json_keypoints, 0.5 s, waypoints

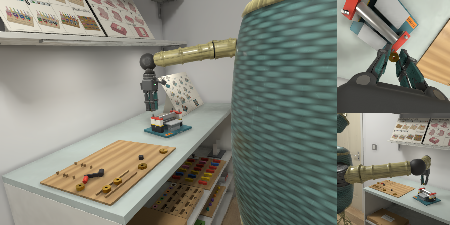R 857 -172 144, 0 1 -100, -49 87 1, 24. Base. Camera -102 480 395, 76 -60 -24, -63 -77 -7
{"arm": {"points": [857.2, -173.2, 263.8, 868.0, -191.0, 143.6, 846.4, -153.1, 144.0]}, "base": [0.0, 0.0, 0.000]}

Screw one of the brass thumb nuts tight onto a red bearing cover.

{"arm": {"points": [856.9, -174.3, 250.6, 861.4, -182.8, 130.6, 851.5, -165.4, 130.6]}}
